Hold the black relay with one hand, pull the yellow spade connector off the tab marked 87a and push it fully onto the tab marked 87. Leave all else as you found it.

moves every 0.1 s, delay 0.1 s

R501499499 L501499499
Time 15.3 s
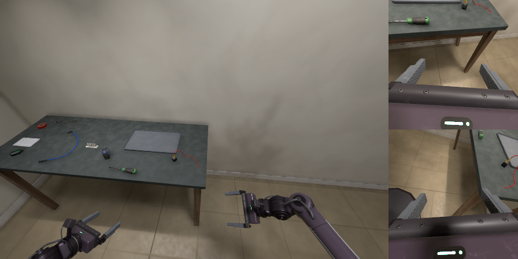C541 R534681319419555521503469595110e595618235 L404681310533557575592496462110e375588203

B502502498
L500499499 B507508492
B513516485
B520523478
R496500501 B527530471
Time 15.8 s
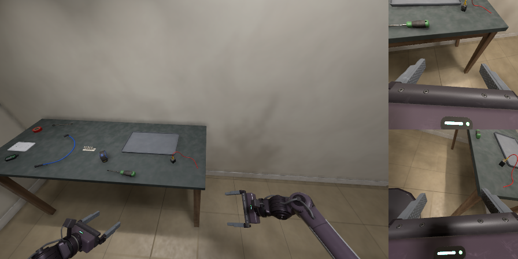C541 R533681320419555521503469595110e594618237 L403680310533557575593496462110e375588202

B533536465
B537540460
B541544456
B544547452
B546548451
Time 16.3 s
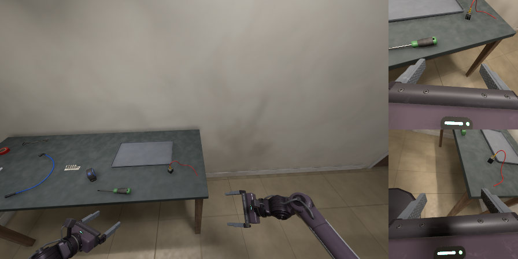C541 R534681319419555521503469595110e597618236 L403681310533557575592496462110e378588199

B546549451
B545548452
B543546453
B540543456
B536539461
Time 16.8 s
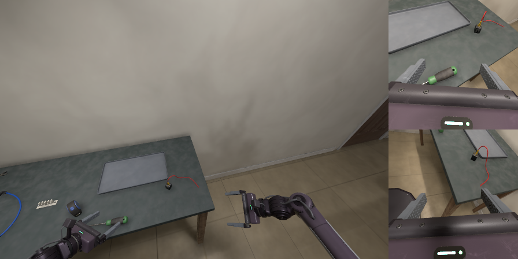C541 R534681319419555521503469595110e598618235 L404681310534557575592495462110e379588199

B531535466
B526529472
B520522478
B513514486
B506507493
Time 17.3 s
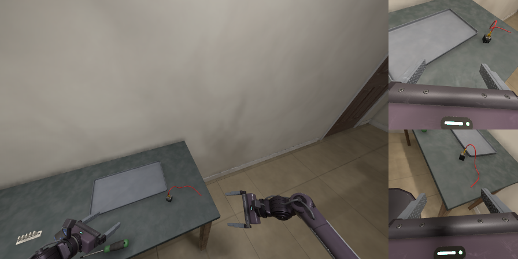C541 R535681318419555520503469595110e597618234 L404681309534557575592495462110e377588201

hold
hold
hold
hold
hold
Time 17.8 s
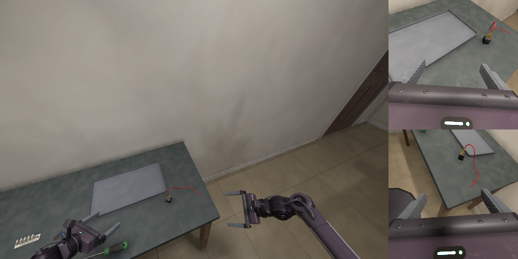C541 R534681319419555521503469595110e595618236 L403681310533557575592496462110e374588203

hold
hold
hold
hold
R492501502499501500460 L507499503499503502460
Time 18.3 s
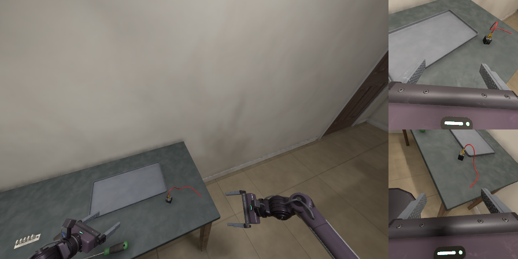C541 R534681319419555521503469595110e595618235 L404681310533557575592496462110e375588203

R482503506497502501460 L514499509497507504460
R471504509496503501460 L522498515496511505460
R464505512495505501500 L528498519495513506500
R460505512495505501500 L530498520494514507460
R460506512495505501500e470515511 L530498519493515508460
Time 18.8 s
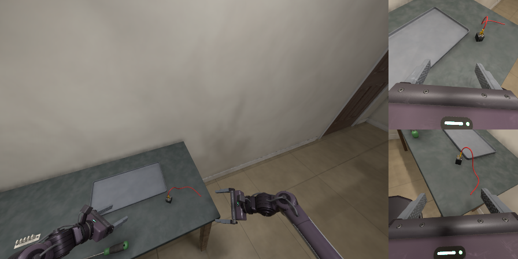C541 R520683324419555521509476597110e589622239 L414681317540565564585500447083e375591210

R461506512495505501500e465515511 L531498518493515508460
R460505512495505501500e467512512 L530498519494515508461
R461505512494505500460e466510512 L530498519494515507500
R461506512494505501462e461509512 L530497519494515507500
R461507513495505501500e455507511 L530497519494515508500
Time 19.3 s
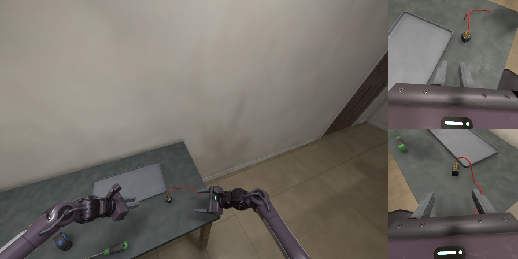C541 R498687331421556523518487597068e571629244 L431680328545578544566504425022e379600227

R462509512495505501500e453505510 L529499519493515508500
R463512511495504501500e461501513 L529502517493514508500
R464515511495504501500e467498516 L529505516494514507500
R471519509496504500500e472496516 L527513512495513507500
R479521505497504500500e479496516 L523519508496512506500
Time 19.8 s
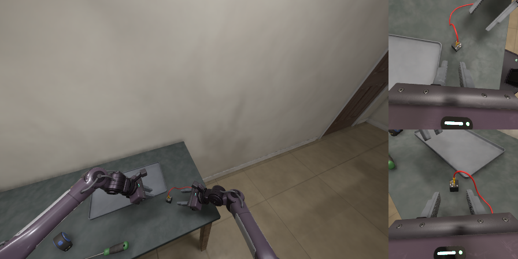C541 R477694338421557523526497596052e549631251 L446682338543588522542502409022e390606251

R486518503498503500500 L518519503496509505500
R490513502 L513515501497506504500
R496507500499501500500 L507508500
hold
hold
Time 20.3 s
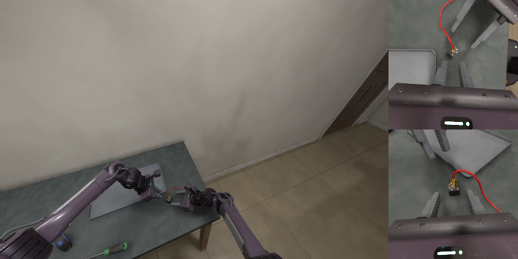C541 R470702339422558524530500596052e542629256 L453690339539591512530500405022e401607263

hold
hold
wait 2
R502498499 L502499499
hold
L501499498
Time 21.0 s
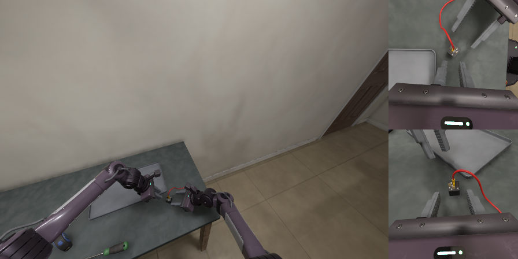C541 R470702339422558524530500596052e543629256 L453690339539591512531500405022e401607264

hold
hold
R498502500 L503502500
R494505501 L506507501
R490508503501499501500 L508511502
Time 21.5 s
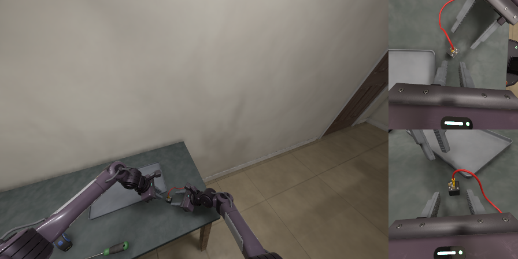C541 R470703340422558524530500595052e543629257 L454691340539591512531500405022e401607264

R487511504 L510514503
R486512504500499500500 L511515503
R486511503500499500492 L512514503500499500500e512499511
R487509503 L511512503e510496513
R490509503500501499488 L510510502e510496512
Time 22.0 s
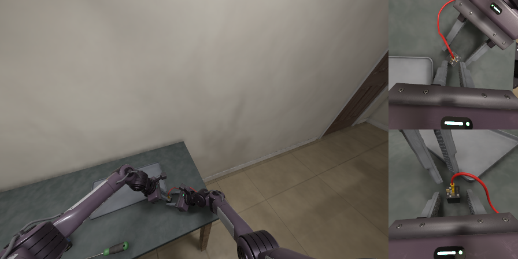C541 R462709342421557523528500596052e538624268 L459699342539591512531499405022e407609267

R498508506e490479532 L508508501e510498509
R496504501e491478531 L506505501e509499507
R490497494500499501500e494485519 L503502500
hold
hold
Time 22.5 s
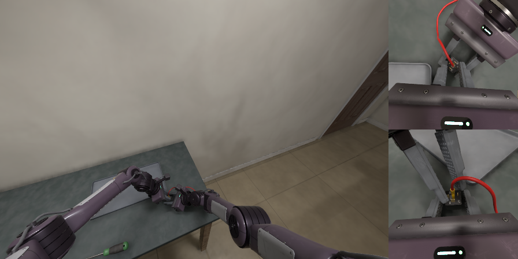C541 R458712343421557524528500596040e534616281 L462703343539591512532500405022e410608270

R502497497500500500460
hold
hold
hold
hold
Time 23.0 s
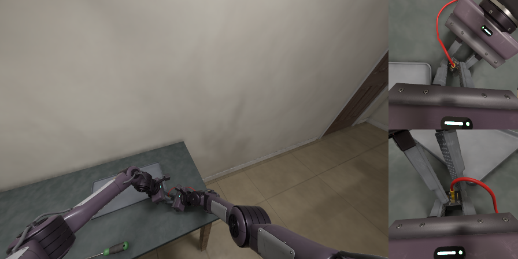C541 R458712343421557524528500596027e534615281 L462703343539591512532500405022e410608271

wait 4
L501499499500500500494
hold
L502499499
hold
L501499499501500500484
hold
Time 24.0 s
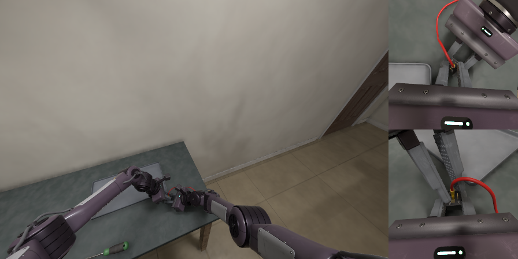C541 R458712343421557524528500596027e534615281 L462703343539591512532499405016e410608271

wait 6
L500499498
hold
hold
R502499499 L500496498
R502502499e497503495 L500494499
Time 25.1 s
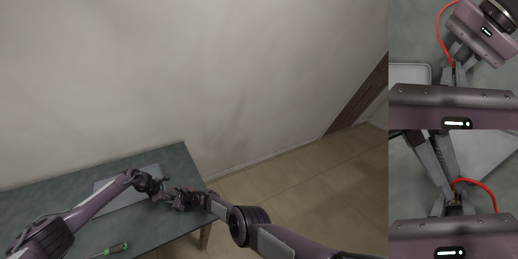C541 R458712343421557523528500596027e534615281 L462703343539591513532500405005e410608270

R504504499 L501492499
R504506495 L502491498
R504507495 L502489498
R505508495 L502488499499501499500
R505508495498501498500 L502487499
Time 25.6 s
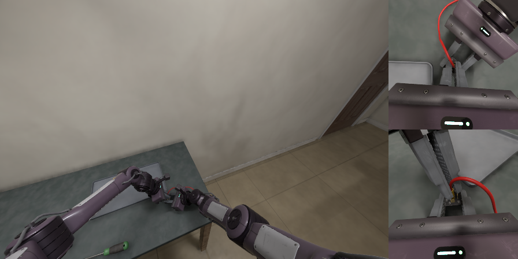C541 R457712344420555523527499596027e532616280 L461702343537592514532501405005e409608271

L503487500
L503487500
L503486500
L501488500
R506507496 L502492502
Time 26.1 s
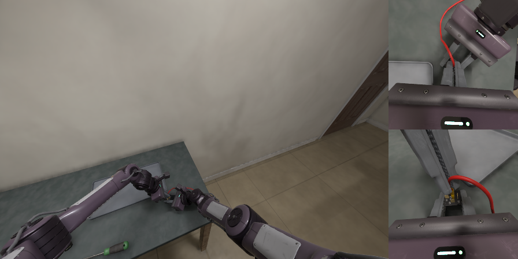C541 R457712345420555523528500596027e532616281 L462699343538592513532500405003e408607271

R508506498499502497500e499503495 L502493501
R506501496499501497500e500504493
R504500495e501503496
Re501500500
Re501499502 L502493500
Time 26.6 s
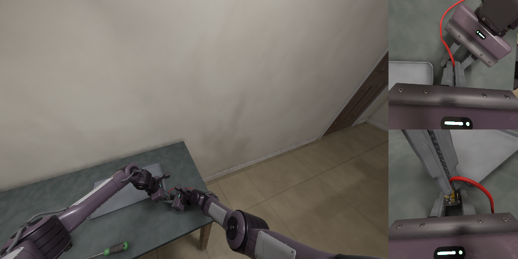C541 R458712344421557523528499596027e532618277 L462699343538592512532500405003e408607270

Re501499502
Re501499502
Re501499503
R503502495499500500500e501499503
Re501498503
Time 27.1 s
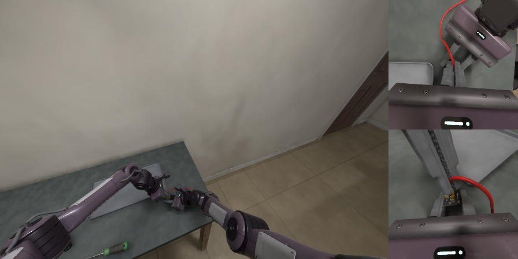C541 R458712344421557523528499596027e532618277 L462699343538592513532500405003e408607270

L501497499
L501499499500500499519
hold
hold
hold
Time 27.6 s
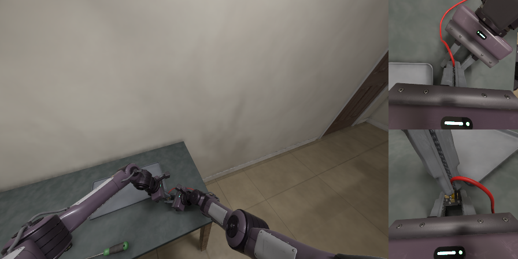C541 R458712344421556523528500596027e532617277 L462699343539591512532499405003e408607270

hold
L498501496500500501500
L500502497
L500506497
L501510497
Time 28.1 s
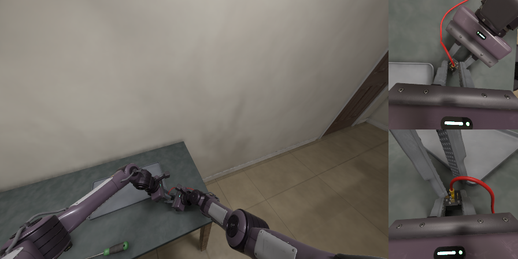C541 R458712344421556523528500596027e532617278 L462699343539591513532500405022e408607270

L501509498
L501506499
L500503499
L501501498
hold
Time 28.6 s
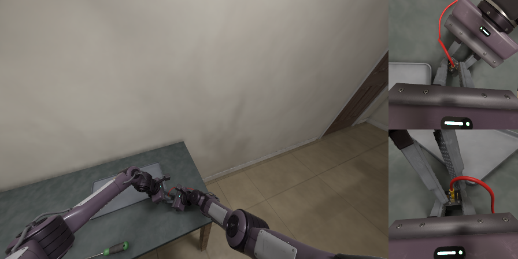C541 R458712344421556523528500596027e532617278 L462703343539591513532500405022e410608271

hold
L500499500500500500494
L500499500500500500478
hold
hold
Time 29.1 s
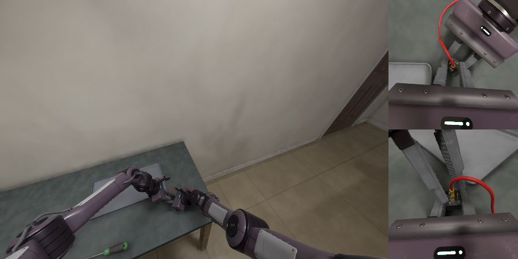C541 R458712344421556523528500596027e532617278 L462703343539591513532500405015e410608271

hold
L501499499
hold
hold
R503500497500500497500e503498504 L502497499500500499500
R504501496499500496500e504497506 L502496499
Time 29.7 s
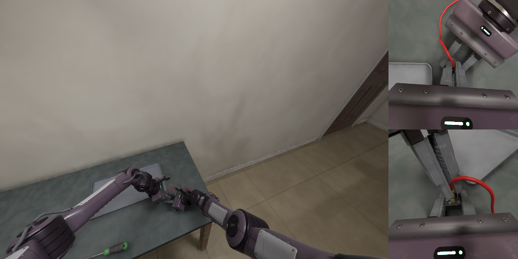C541 R458712344421557523528500596027e532617278 L462703343539591513532500405005e410608271

R504503496498500496500e502498504 L503494500501500498500
R504505496e499500500 L503493500
R505506496499501497500e498501498 L504492500501501498500
R505507496499501496500e499500499 L504490500
Re499499501
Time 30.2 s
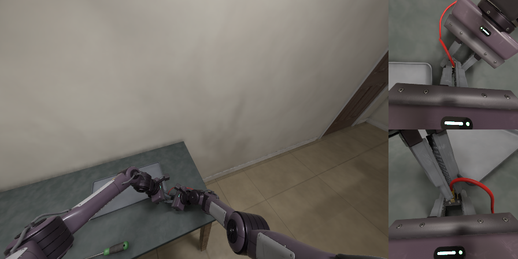C541 R458712344423559522528500596027e532618278 L462703343540591514532501405005e409608271

L505489500
hold
L505490500500501497500
hold
hold
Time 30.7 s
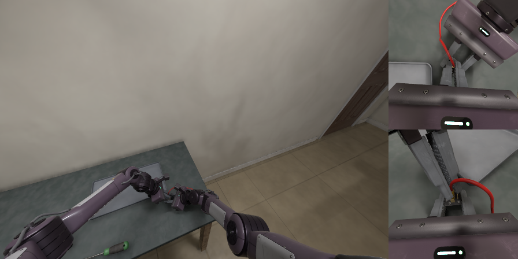C541 R458712344423559522527500596027e532618277 L462702343540591514532500405005e409608270

R506508496 L505490501
R505507496499501498500 L505490502500500499500
R505507496499501499500 L506490502
R505507496499501499500e500497505 L506490503500501499500
Re499500499
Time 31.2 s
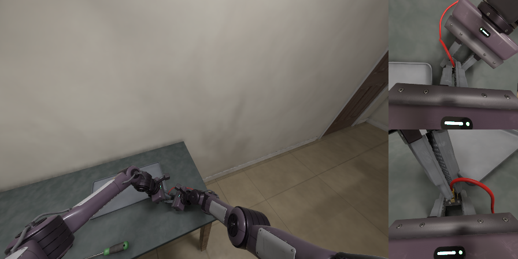C541 R458712344422558523528500596027e533616280 L462702343539591513532500405005e410608271

R504507496499501498500 L505489504
L504489503
L503489503
R504507495 L503490502
L504490502
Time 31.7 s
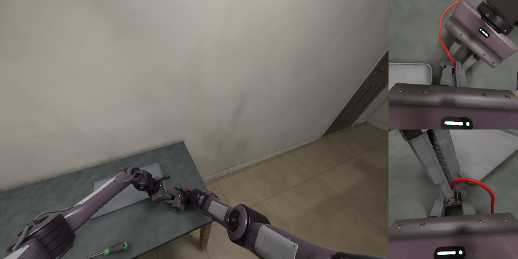C541 R458712344421557523528500596027e533616281 L462702344539591513532500405005e410607272

hold
L505490503
hold
L504489504
hold
hold
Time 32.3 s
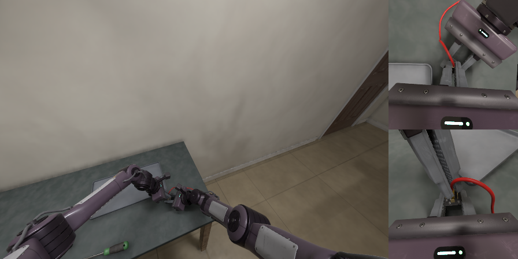C541 R458712344421557523528500596027e533616281 L462701344539591512531499405005e410607272

hold
R503505495 L503493502501500499500
R503504496500501498500 L502495501
R502502496500501499500 L501497499501500500500
R502500496500500500500 L500499498
R501500496
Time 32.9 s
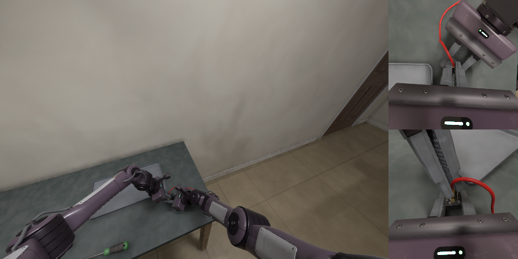C541 R458712344421557523528500596027e533617279 L462701343539591513532500405005e410607271

hold
hold
L500499498500500500511
hold
hold
hold
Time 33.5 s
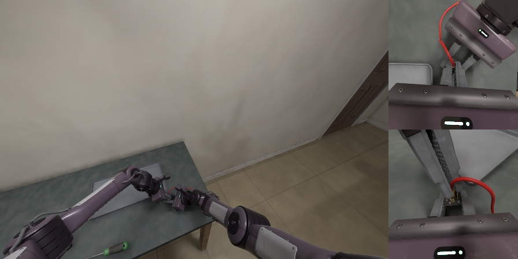C541 R458712344421556523528500596027e533617280 L462701343539591513532500405009e409607271

hold
hold
L500500500
L501503500
L501505499
L500503499
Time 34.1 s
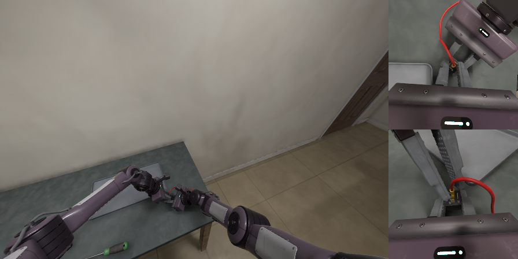C541 R458712344421557523528500596027e533617280 L462702343539591513532500405016e409607271

hold
hold
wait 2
L501500499500500500484
hold
hold
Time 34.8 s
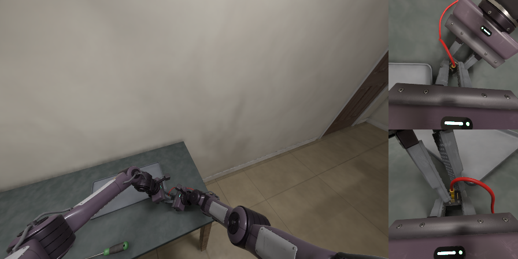C541 R458712344421556523528500596027e533616280 L462703343539591513532500405016e410607271

hold
hold
hold
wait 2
R502501496e498502496 L502497499
R502502496e498502496 L502495500500500499500
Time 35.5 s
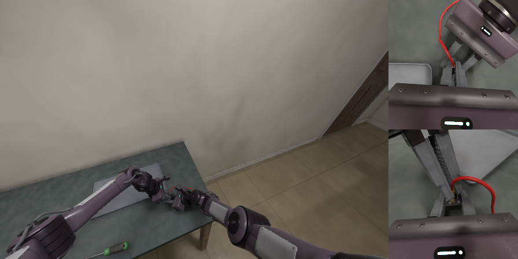C541 R458712344421557523528500596027e533616280 L462703343539591513532500405005e410607271

R503503496500501498500e499501498 L501493501499500495500
R503504496e499500499 L499491502498501492500
Re499500500 L499491502499501494500
L501492502501500499500
L506493500503500506500
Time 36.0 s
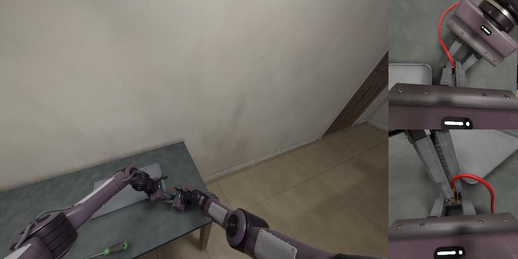C541 R458712344421556523528499596027e532617278 L462703343545589511531496405005e411607272

L510493497504500511500
L510493497503500508500
L507493498500500501500
L501494500498501491500
L496494501497501485500
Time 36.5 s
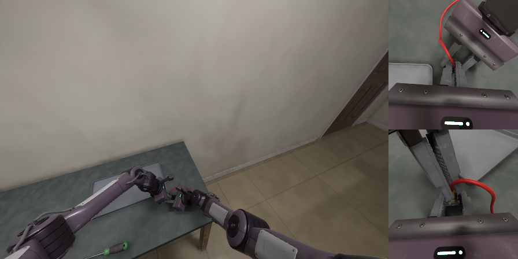C541 R459712344421556524528499596027e532618278 L463702343532593515532504405005e410607271

R501504494499500498500 L495494501498500489500
L498494501499500498500
L504495499502500507500
L509495498504500512500
L509495497503500509500
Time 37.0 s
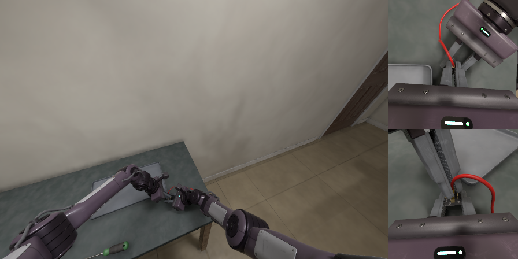C541 R458712344421556523528500596027e532617278 L463702344541591512531498405005e411607272

L506495498501500501500
L500495499499501492500
L495495501497501486500
L495495501497500489500
L497495501499500498500
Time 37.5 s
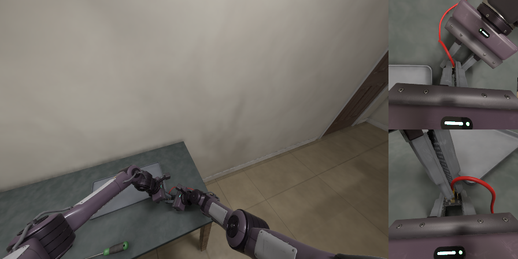C541 R458712344421557523528500596027e532617278 L463702344543590512531498405005e410607272

L503496499502500507500e500503497
L508496497504500513500
L508495497504500509500
hold
L502496499499500495500
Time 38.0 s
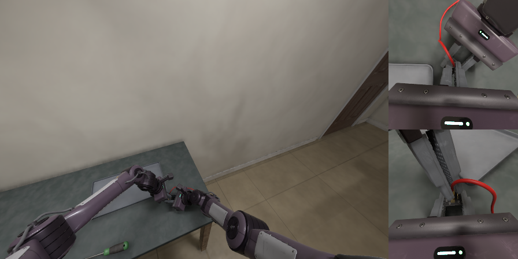C541 R459712344421556524529499596027e532618277 L464702343533593515531504405005e410608271

L500495500498500492500
L500495500499500494500
hold
L501496499
hold
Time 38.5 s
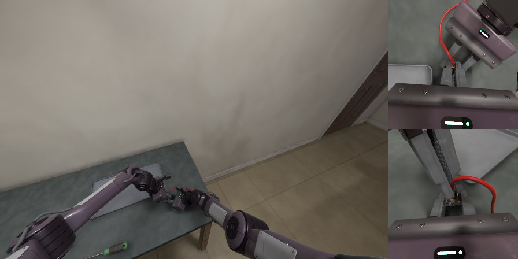C541 R458712344421557523528500596027e532618277 L463701344539591513532500405005e410607271

L500496499500500499500
L499496500499500497500
L497495500499500495500
L497496500
L498500497500500501500
L502499496501500506500
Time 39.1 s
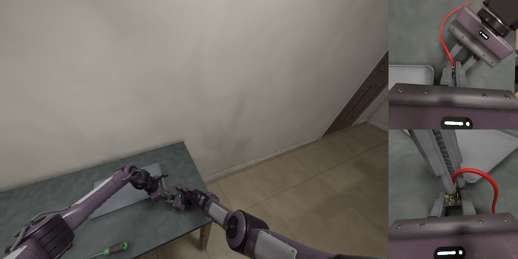C541 R458712344421556524528500596027e531618278 L462699345544589512532498405005e409607272

L504499496502500509500
L502498498501500505500
L499497499499500499500
R501502495499500499500e502497505 L497497500
R500500495e503497506 L497498499499500499500
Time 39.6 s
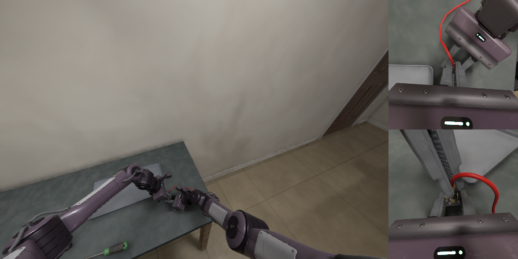C541 R458712344421556524528500596027e531618278 L463698344538592514532501405005e408607271

Re501498503
hold
hold
hold
L501500500
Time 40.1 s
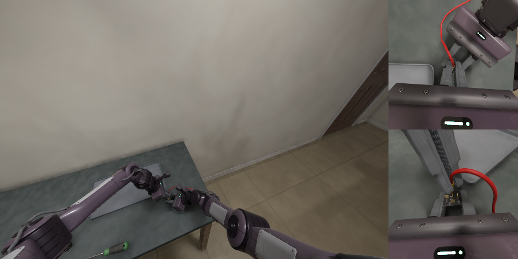C541 R458712344421557524529500596027e532617278 L463698344538591513532500405005e408607271

L501502502500500499500
L503502504502500495500
L503502503503500491500
L501501501503500493500
L500500500
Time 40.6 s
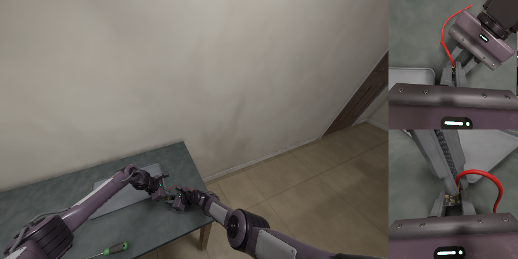C541 R458712344421557524529500596027e532617278 L463700345546587515531500405005e409607271

hold
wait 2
L500500499
L500501499
L501502499
L501502499
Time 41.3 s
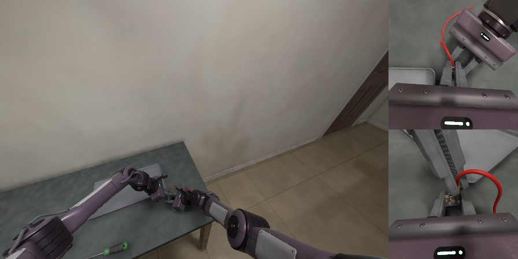C541 R458712344421557524529500596027e532617278 L463700345547587516532500405005e409608270

L500501499
L500502498
L500503498
L499505498e503497506
hold
hold
